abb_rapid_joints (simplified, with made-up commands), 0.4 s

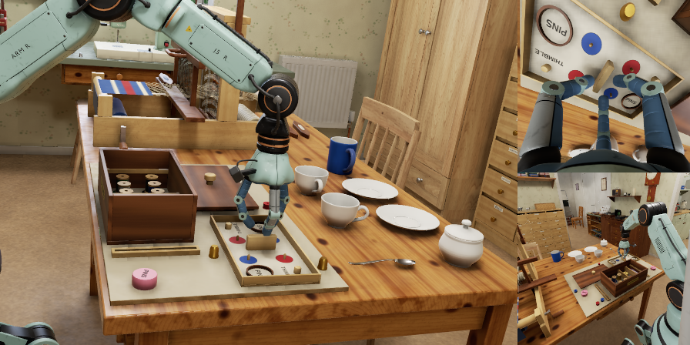R joints 29 31 79 6 59 -111, 491 -279 68, 0 -2 -100, 19 98 -2, 33, tips 0 -25 146, 21 12 146, -21 12 146. Torso joints 114. Base. Camera -51 -1200 524, 47 83 -31, 88 -45 12
MoveAbsJ [29.4,30.7,79.4,6.0,59.0,-110.8], v10, fine, tool0;
g_MoveTo 32.6;
Set_thumb [0.0,-24.6,146.4];
Set_index [21.0,12.1,146.3];
Set_middle [-21.0,11.8,146.3];
Set_torso [113.9];
Set_base [0.0,0.0,0.0];

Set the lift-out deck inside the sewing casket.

MoveAbsJ [29.3,30.8,79.8,6.0,58.3,-110.7], v10, fine, tool0;
g_MoveTo 32.5;
Set_thumb [0.0,-24.7,146.3];
Set_index [21.1,12.2,146.2];
Set_middle [-21.2,12.0,146.4];
Set_base [-0.1,0.0,0.0];
